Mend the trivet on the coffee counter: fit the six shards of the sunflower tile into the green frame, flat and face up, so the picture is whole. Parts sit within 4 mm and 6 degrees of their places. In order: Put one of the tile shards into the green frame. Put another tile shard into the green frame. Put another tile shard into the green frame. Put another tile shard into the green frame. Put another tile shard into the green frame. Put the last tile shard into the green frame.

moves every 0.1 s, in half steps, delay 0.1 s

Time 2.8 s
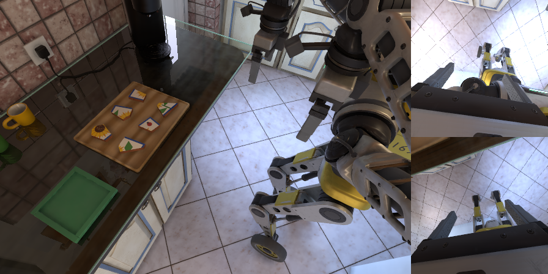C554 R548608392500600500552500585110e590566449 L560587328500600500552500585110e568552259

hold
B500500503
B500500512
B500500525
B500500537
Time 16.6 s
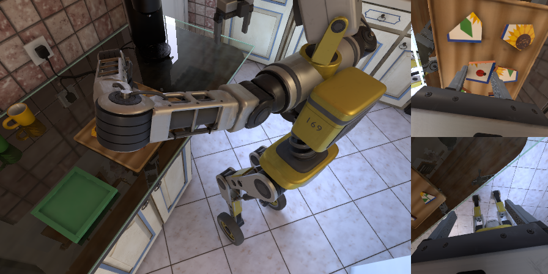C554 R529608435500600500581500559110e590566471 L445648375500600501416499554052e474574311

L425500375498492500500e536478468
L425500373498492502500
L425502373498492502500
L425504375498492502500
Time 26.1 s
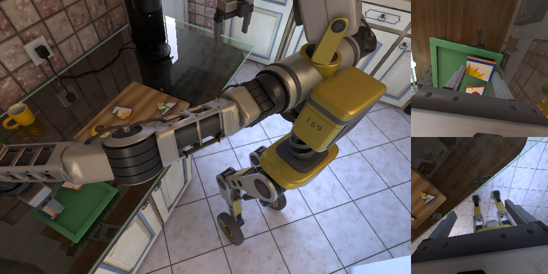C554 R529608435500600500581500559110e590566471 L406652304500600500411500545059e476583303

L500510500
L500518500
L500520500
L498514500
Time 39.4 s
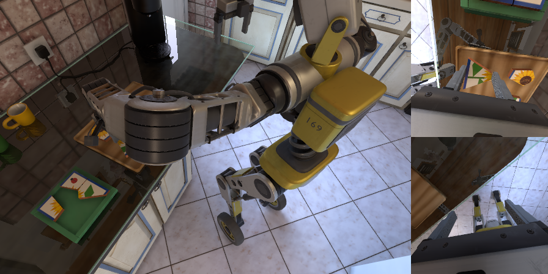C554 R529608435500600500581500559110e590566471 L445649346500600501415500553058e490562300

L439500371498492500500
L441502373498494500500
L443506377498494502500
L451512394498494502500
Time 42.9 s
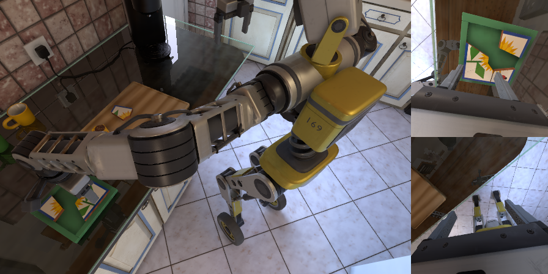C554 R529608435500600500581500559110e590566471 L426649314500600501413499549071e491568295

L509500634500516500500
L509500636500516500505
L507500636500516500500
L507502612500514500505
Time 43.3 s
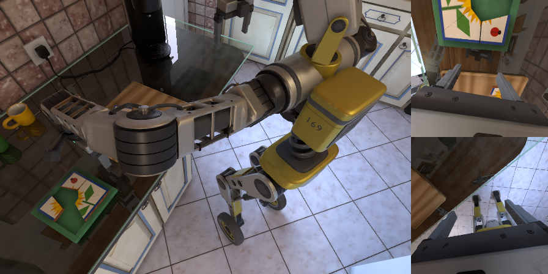C554 R529608435500600500581500559110e590566471 L428649342500600500419500559080e483571301

L503500570502508500500e468550514
L502498542502504500500
L500498532502504500500
L500500532500504500500
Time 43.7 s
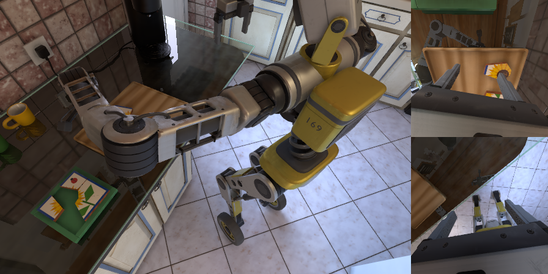C554 R529608435500600500581500559110e590566471 L429649359500600500423500564085e475581305

L500500534500504500500
L502502532500504500500
L500500524e490502514
L500500530500504500504e494440530
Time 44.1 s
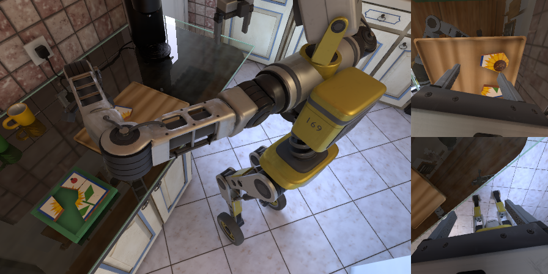C554 R529608435500600500581500559110e590566471 L430649366500600500425500566085e471590308

L502500550500506500500e488420554
L505504568502508500500e485428572
L505506574502510500500e485446576
L505506574502510500503
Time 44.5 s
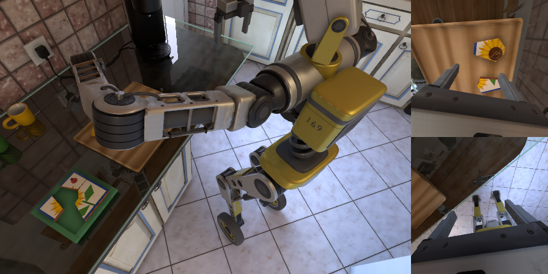C554 R529608435500600500581500559110e590566471 L430650376500600500428500569089e469576318

L505512572500508500500
L503516562500506500500
L502512538502504500500
L500506514
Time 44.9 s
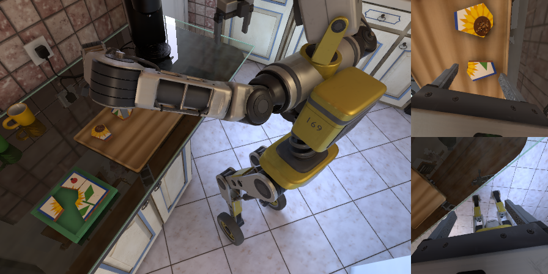C554 R529608435500600500581500559110e590566471 L431652391500600499432501574092e466571334

L500502502
hold
hold
hold
L500516498
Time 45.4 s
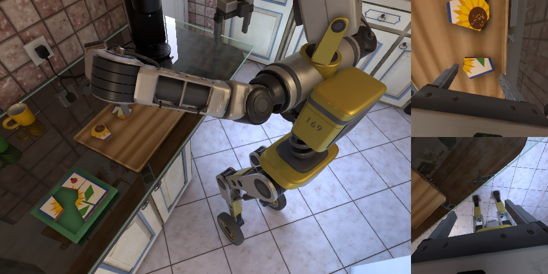C554 R529608435500600500581500559110e590566471 L431653393500600500433500574092e465571336

L498532500
L498532500
L500520500
L502508500
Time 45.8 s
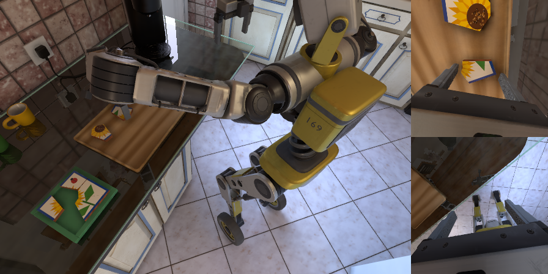C554 R529608435500600500581500559110e590566471 L431658393500600500433500574092e464572337

hold
hold
L500500500500500500481
hold
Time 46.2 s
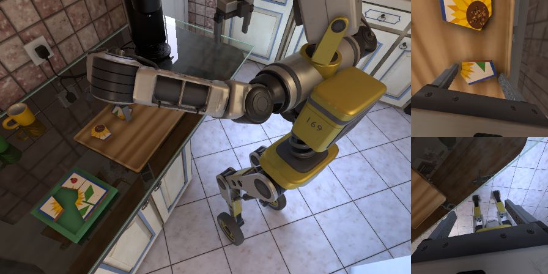C554 R529608435500600500581500559110e590566471 L431659393500600500433500574092e464573337

hold
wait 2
L500492500500500500492
L500480500
L500460500
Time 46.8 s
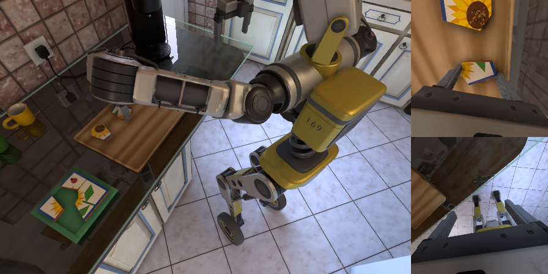C554 R529608435500600500581500559110e590566471 L431659393500600500433500574079e464572337

L498448494500496500500
L496458474500478500500
L494476448498456500500
L489490416498430500500
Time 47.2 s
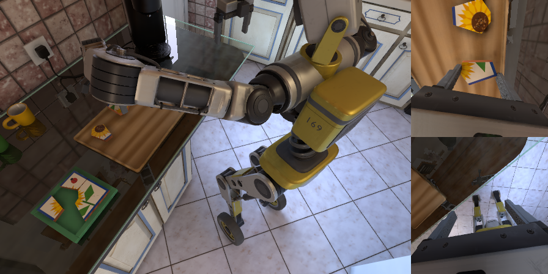C554 R529608435500600500581500559110e590566471 L431650391500600501428500569079e466570333

L489496390500410500500
L489500384500404500500
L489502386498404500500e537496434
L487502384498402500500e542470456
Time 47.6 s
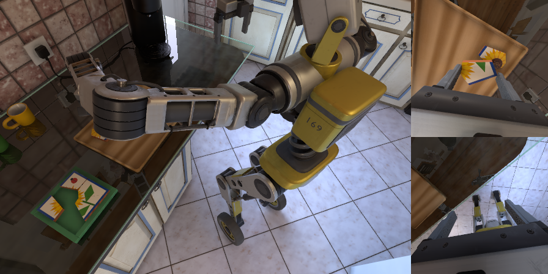C554 R529608435500600500581500559110e590566471 L428648370500600501401500515079e472573315

L485498376498396500500e546458466
L485498368498392500500e544458476
L485498368500392500500e538464482
L483498370500392500500
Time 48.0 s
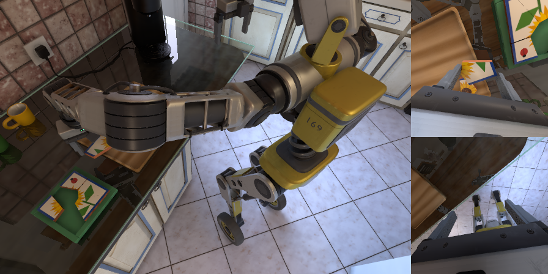C554 R529608435500600500581500559110e590566471 L425649344500600500419500442079e481566307

L485500372498392500500
L485502374498394500500
L485504374498394500500
L487510388498406500500
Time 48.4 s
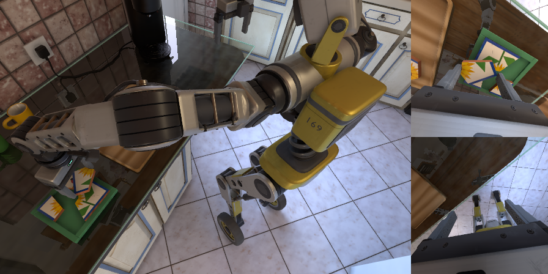C554 R529608435500600500581500559110e590566471 L422649316500600500487500401079e486562304

L491518410498426500500
L493518442500452500500
L496512472500476500500
hold
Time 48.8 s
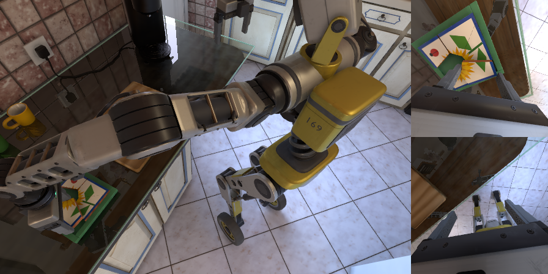C554 R529608435500600500581500559110e590566471 L420652296500600501542501409079e484565303

L500502500
hold
hold
L500504500
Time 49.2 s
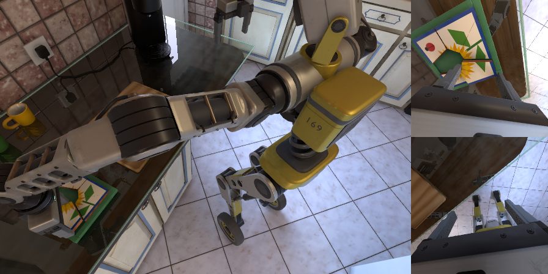C554 R529608435500600500581500559110e590566471 L419653295500600500545500411079e484566303

L502508500
L500514500
L500518500
L500514498
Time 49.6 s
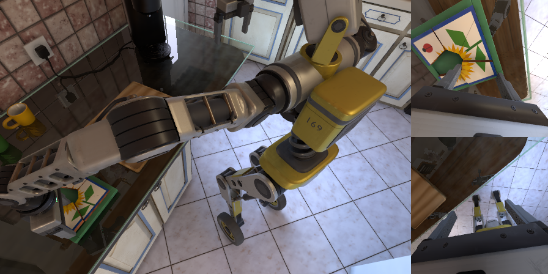C554 R529608435500600500581500559110e590566471 L419655295500600500545500411079e483567303

L502508496
L500504496
L500502498
hold
hold
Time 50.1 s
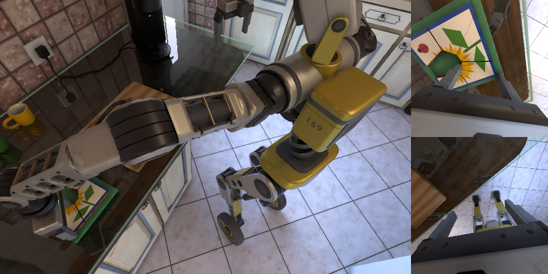C554 R529608435500600500581500559110e590566471 L420657294500600500545500411079e483568303

L500502498498500502510
L500502498498500502506
L500502500500500500500
hold
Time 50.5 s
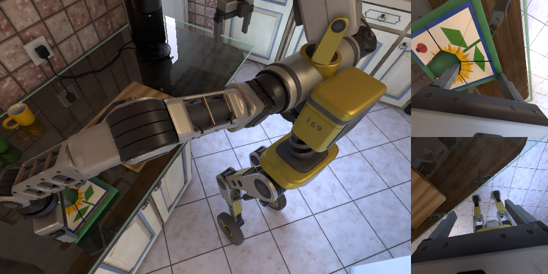C554 R529608435500600500581500559110e590566471 L420657294499600499545500411085e483567303

L500496502
L500490502
L500480502
L500466502
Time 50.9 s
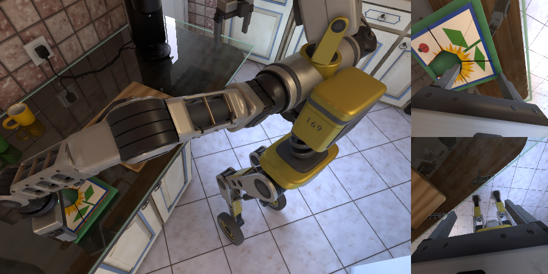C554 R529608435500600500581500559110e590566471 L420656294499600499545500411085e483567303

L500466518500496500500
L500478544500492500500
L499490576500486500500
L497496606500482500500
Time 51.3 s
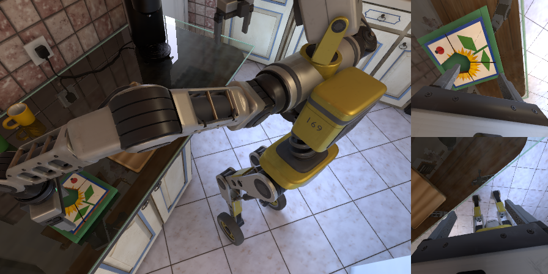C554 R529608435500600500581500559110e590566471 L420650301499600499549500413085e484563305

L499498626502478500500
L499500632502476500500
L499500634502476500500
L499500634500476500500
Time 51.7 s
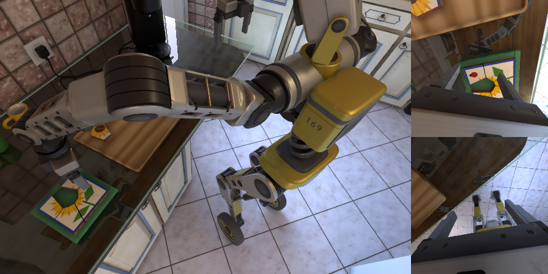C554 R529608435500600500581500559110e590566471 L419649328499600500563500422085e481558315

L499502634500476500500
L497504632502476500500
L499510618502480500503
L499516592502484500500
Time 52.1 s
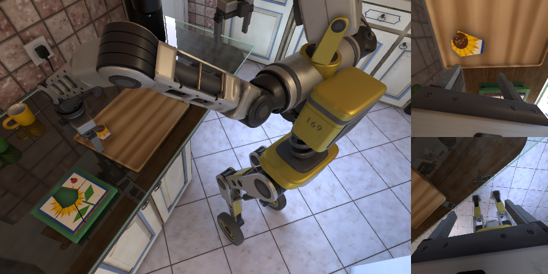C554 R529608435500600500581500559110e590566471 L419650357500600499575500434085e475556330

L499514560502488500500
L498510530
L498504510
hold
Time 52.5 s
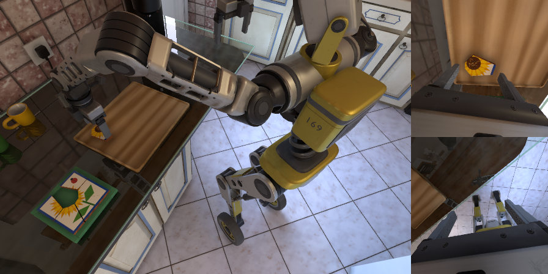C554 R529608435500600500581500559110e590566471 L419653368500600499580500440088e472557340

hold
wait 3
L500500498
hold
hold
